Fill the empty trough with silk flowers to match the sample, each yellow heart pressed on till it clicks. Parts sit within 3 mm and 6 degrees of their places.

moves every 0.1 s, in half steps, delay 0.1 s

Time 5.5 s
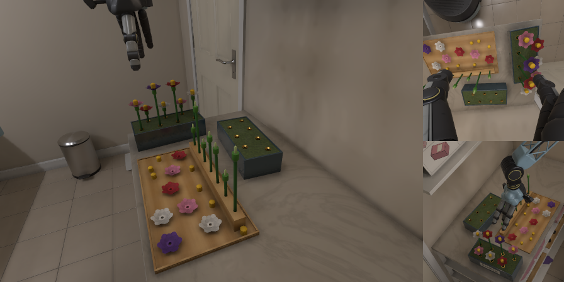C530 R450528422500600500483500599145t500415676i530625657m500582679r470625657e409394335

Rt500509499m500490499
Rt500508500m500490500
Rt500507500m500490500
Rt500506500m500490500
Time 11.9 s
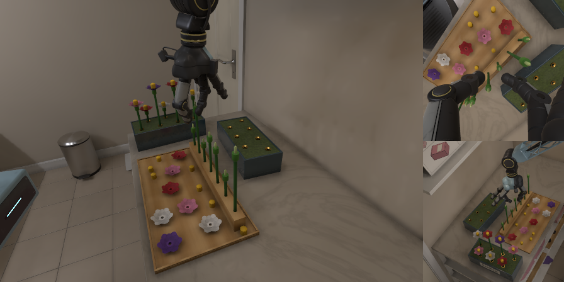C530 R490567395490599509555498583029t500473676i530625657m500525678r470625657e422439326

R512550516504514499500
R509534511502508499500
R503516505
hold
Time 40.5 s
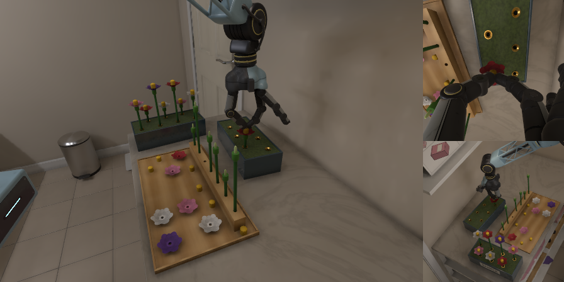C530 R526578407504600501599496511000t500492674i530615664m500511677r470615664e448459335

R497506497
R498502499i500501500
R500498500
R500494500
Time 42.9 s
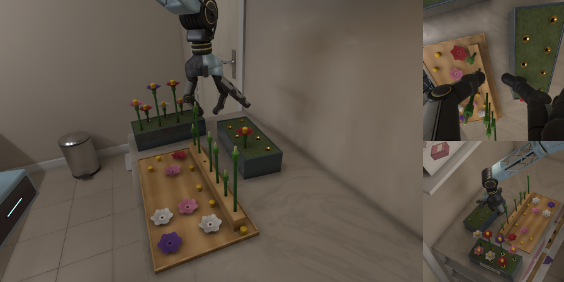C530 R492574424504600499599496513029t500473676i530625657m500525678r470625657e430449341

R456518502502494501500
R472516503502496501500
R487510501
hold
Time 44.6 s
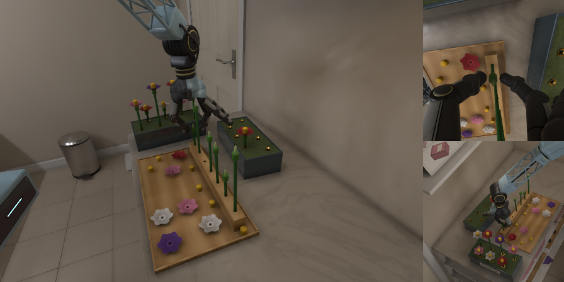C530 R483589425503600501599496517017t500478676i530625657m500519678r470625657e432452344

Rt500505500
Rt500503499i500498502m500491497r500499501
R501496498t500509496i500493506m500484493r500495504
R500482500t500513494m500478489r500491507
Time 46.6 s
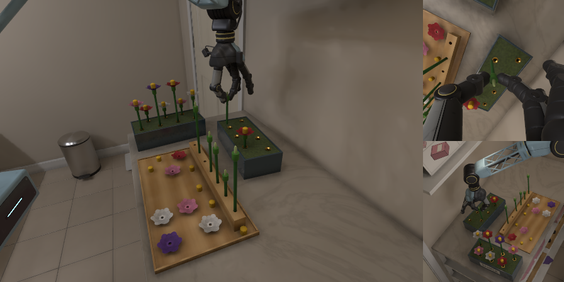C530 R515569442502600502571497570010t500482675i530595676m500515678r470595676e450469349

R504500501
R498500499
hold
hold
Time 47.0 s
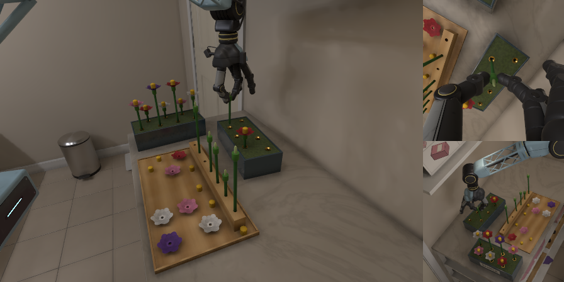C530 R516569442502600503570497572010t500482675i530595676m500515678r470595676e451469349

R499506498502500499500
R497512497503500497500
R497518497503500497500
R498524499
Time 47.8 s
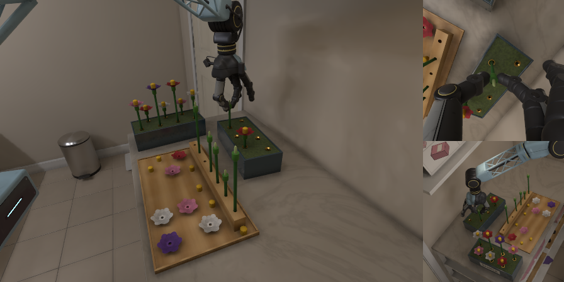C530 R516579442504600504570494572010t500482675i530595676m500515678r470595676e453471349

R498542499t500504499m500494498
R498532499t500501500m500499500
R500516500t500501500m500499500
hold
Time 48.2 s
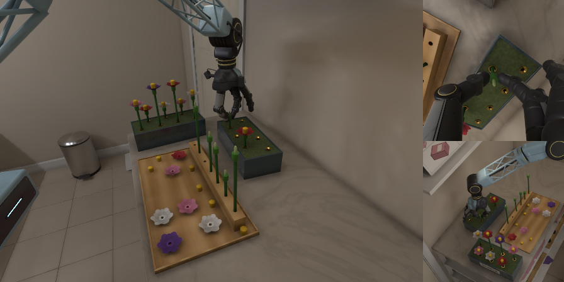C530 R516588442504600504570494572012t500482676i530595676m500517678r470595676e454474350

R500500500t500501499
hold
Rt500500499m500499499
Rt500496500m500502499
Rt500495500m500504499
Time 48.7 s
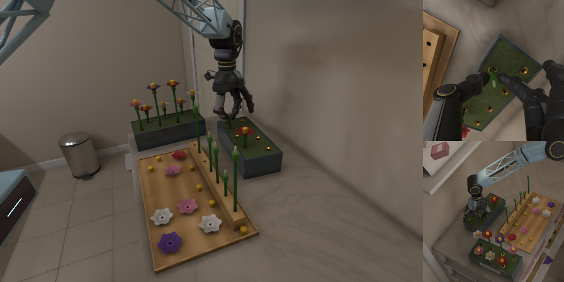C530 R516588442504600505570494572014t500480675i530595676m500518678r470595676e454474350

Rt500495500m500504499
Rt500498500i500511494m500503500r500511494
Rt500499500i500517491r500520489
R500496500t500498500i500517490m500503500r500520488
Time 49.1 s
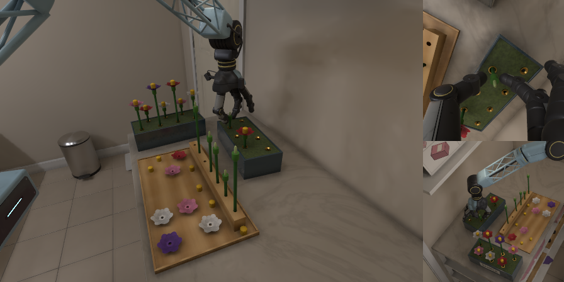C530 R516588442504600505570494572022t500476676i530604671m500522678r470605671e454474350

R500482500t500497500i500515490r500514491
R501466498i500513490m500502500r500511492
R507454490500498500500i500510492r500508494
R518450480500494500500t500497500i500506495m500502500r500505496
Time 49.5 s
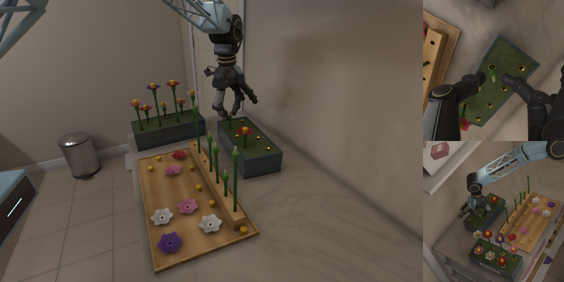C530 R516582441504600505569494572027t500474676i530621660m500524678r470623659e453471348

R528446460499490502500t500494500m500506500
R530444438499484502500t500491500m500509500r500501499
R513452418499480502500t500489500i500501499m500511500
R487460407499478502500t500489500m500511500
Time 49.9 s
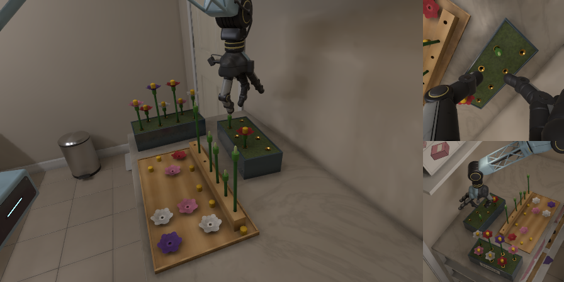C530 R521571429503600505561494579044t500466676i530624657m500532678r470624658e453465338

R462466406499476502500t500491500m500509500
R452470407499478504500r500502498
R447474408499478504500e462444423
R448478406499478504500
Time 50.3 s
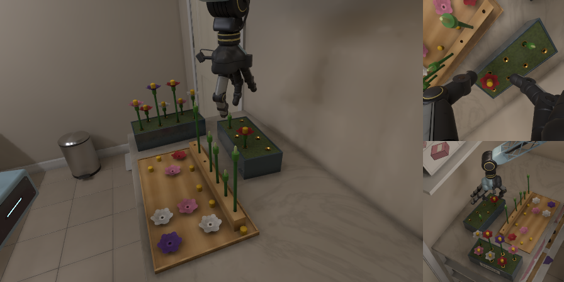C530 R511564409501600505546495589060t500458676i530624657m500541678r470623659e444451321

R450478405499478504500
R452478405499478504500
R455480404499476504500
R455486404497476503500
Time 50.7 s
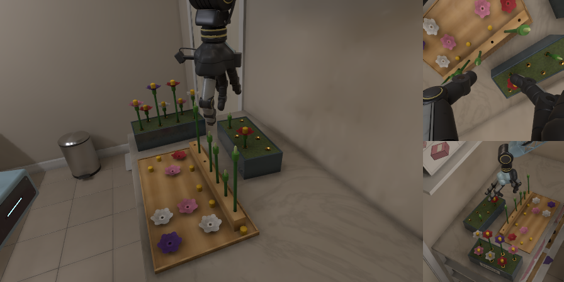C530 R501560388499600506530495595061t500457676i530625657m500541678r470623659e432440307

R449496409498476501500
R441512421498474501500
R440538439498472501500
R443564459498474499500
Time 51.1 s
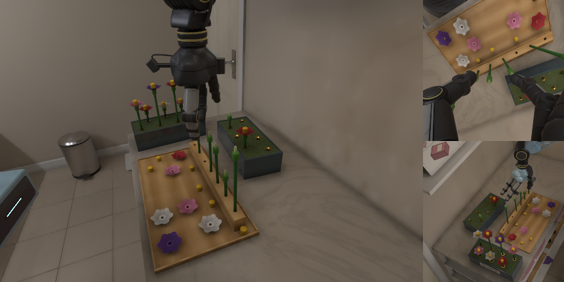C530 R489563371498600504510496599061t500457676i530625657m500541678r470623659e420434299

R452586470496478499500
R464596473496480499500
R482600470498484499500
R495598467499488498500
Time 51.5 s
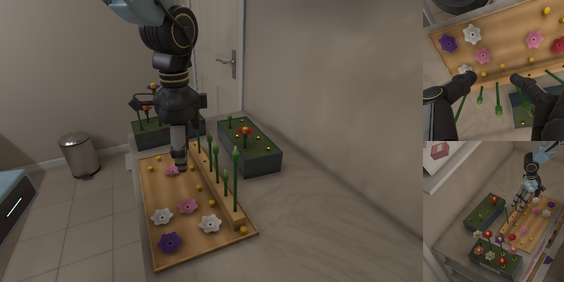C530 R481583365498600502495498600061t500457676i530625657m500541678r470623659e425436299

R499588468499492498500
R501574473499496498500
R501554482501498498500
R501534488501498498500
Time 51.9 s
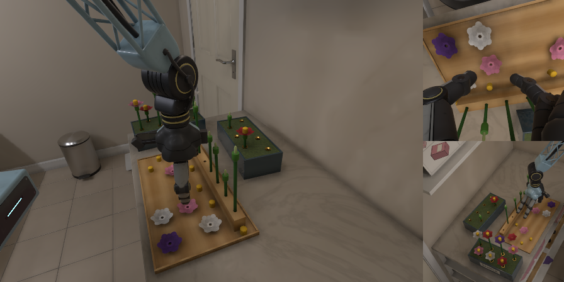C530 R481599359499600501491498600061t500457676i530625657m500541678r470623659e435441300

R500518494
hold
hold
hold
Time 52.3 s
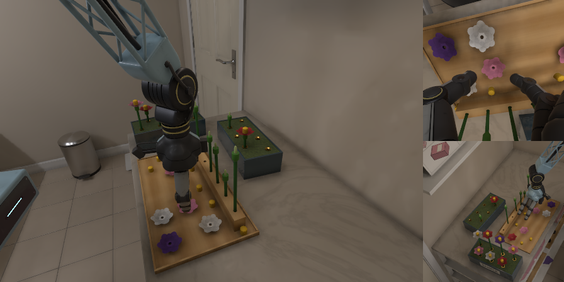C530 R481602358500600501490499600061t500457676i530625657m500541678r470623659e436442301

R500510500
R499522502
R501534502e527518508
R500536500e529520508
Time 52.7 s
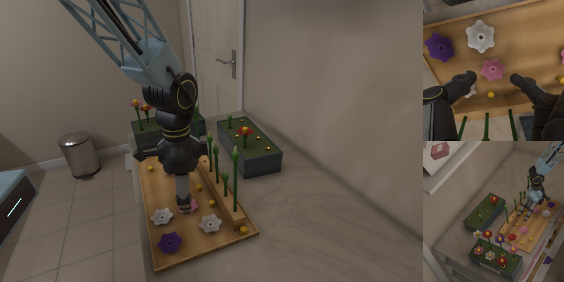C530 R481606359500600501490499600061t500457676i530625657m500541678r470623659e439444302

R501532498
R500524500t500502500m500499500r500502498
R500516500t500505500m500495500
R500506500t500508500m500492500
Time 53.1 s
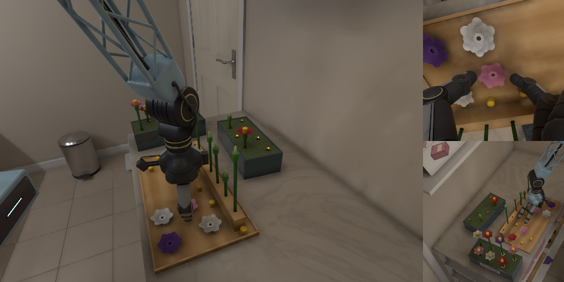C530 R481612359500600501490499600058t500458676i530625657m500540678r470622659e443447304

Rt500505500m500490500
Rt500505500m500496500
Rt500501500m500500501
Rt500504499i500497503m500496499r500501499
R500498500t500505499i500493506m500493498r500497503
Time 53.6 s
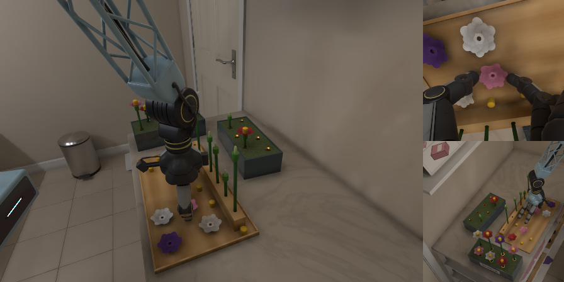C530 R481611359500600501490499600050t500461676i530624657m500534678r470622660e443447304

R500484500t500506499i500493506r500494505
R499464502i500492506r500493505
R499442504i500492506m500494499r500494505
R498426508t500505499i500492506r500494504
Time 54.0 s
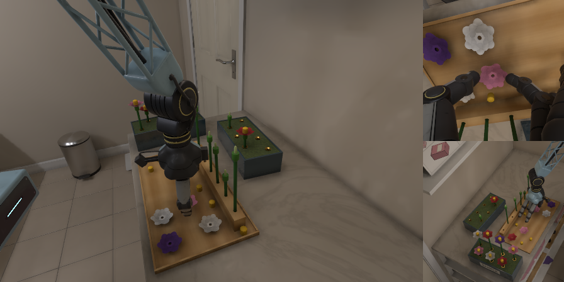C530 R481604359500600501490499599046t500463676i530615665m500533677r470614666e438443302

R500410515i500492505r500494504
R502400521t500505499i500492505m500494499
R510398530499500502500i500493504r500495503
R517402536i500493504m500493499
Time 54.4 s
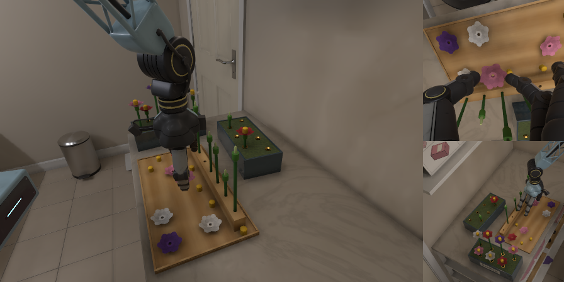C530 R481584364500600501490499600045t500464675i530605671m500532677r470608670e425436298

R526406541499500504500r500496502
R529408544499502504500
R534412549499502504500r500496502
R539416555501502504500
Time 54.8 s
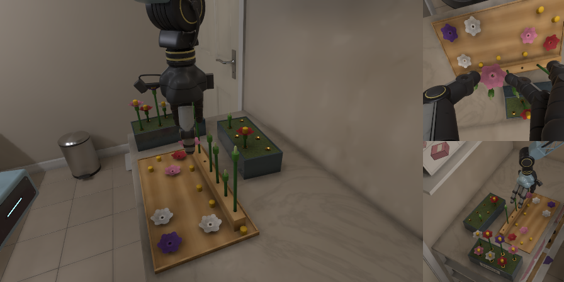C530 R487563373498600501491499600044t500464675i530600674m500531678r470603672e421434299

R543428562501504504500t500505499r500496502
R546442571
R545470582500504500500
R548500588500504500500
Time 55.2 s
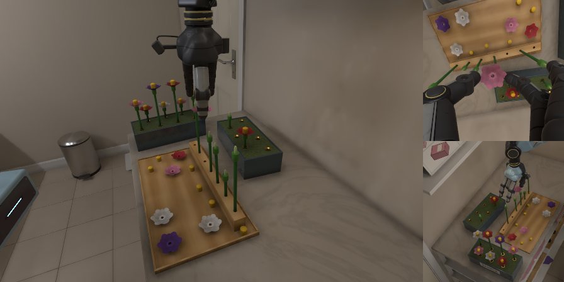C530 R497551388497600501494499600044t500464675i530600674m500531678r470600674e430439305

R545524590501504498500e577550551
R543538591501504498500
R539542590501504496500
R538544592501504496500
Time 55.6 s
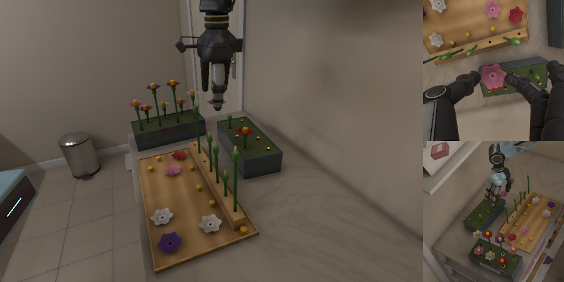C530 R506557407497600501497499600043t500464675i530600674m500531678r470600674e445450317

R538542592501504496500
R541542591501504496500
R541542589
R540544586501502496500
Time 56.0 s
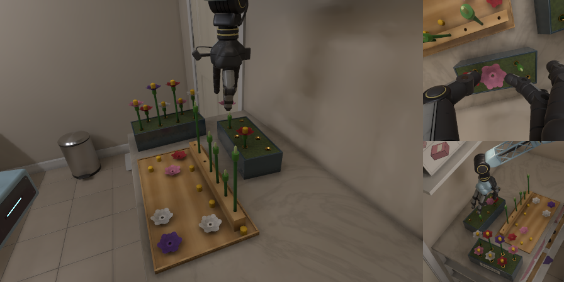C530 R515566427498600501499499600043t500464675i530600674m500531678r470600674e456465333

R537540575501504496500
R530534563501504496500
R525526544
R517518530
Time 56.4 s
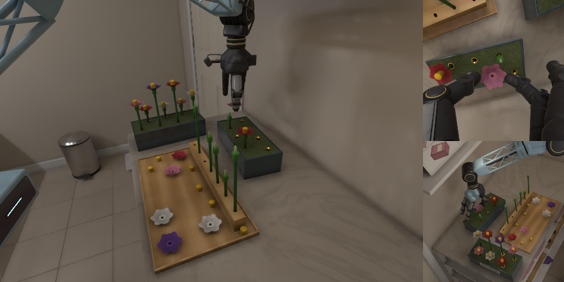C530 R522574440499600500502500600043t500465675i530600674m500531678r470600674e460478346

R508508515
hold
hold
hold
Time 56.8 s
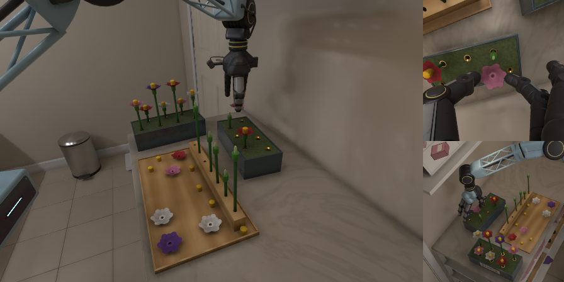C530 R523575442500600501502499600043t500465675i530600674m500531678r470600674e461479347

R479506500
R460510501
R463510500
R479510500
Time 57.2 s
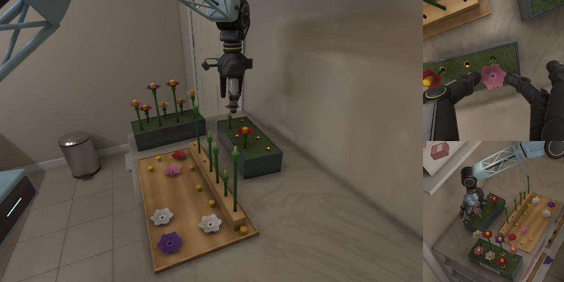C530 R517576443500600501501499600043t500465675i530600674m500531678r470600674e459476347

R492512500
R498512501
R500514500
R501518498t500504500m500495499
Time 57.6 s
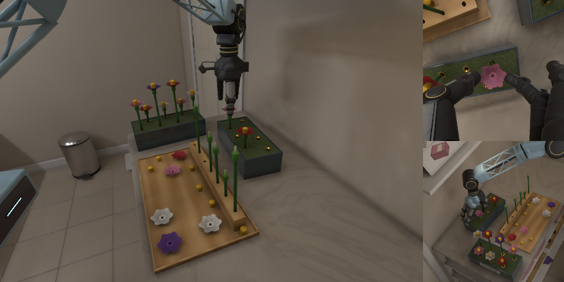C530 R516579443500600501502499600043t500465675i530600674m500531678r470600674e459477347

R499516498t500501500m500498500
R500514500t500500499m500499500
R502508501t500500499m500499500
Rt500501500m500499500
